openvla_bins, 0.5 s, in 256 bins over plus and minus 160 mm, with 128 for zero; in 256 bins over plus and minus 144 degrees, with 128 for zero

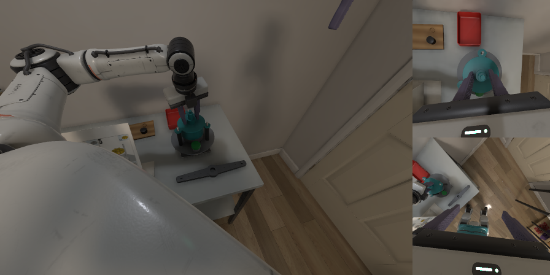R 237 -133 160, 0 67 74, 82 43 -38, 128. L -64 -78 556, -2 43 90, 90 -39 21, 44. Base. Head 35 48. Camera 1364, 0 -67 -74

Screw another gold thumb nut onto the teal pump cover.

128 128 128 128 128 128 255 128 113 111 128 128 128 88 128 128 128 128 128
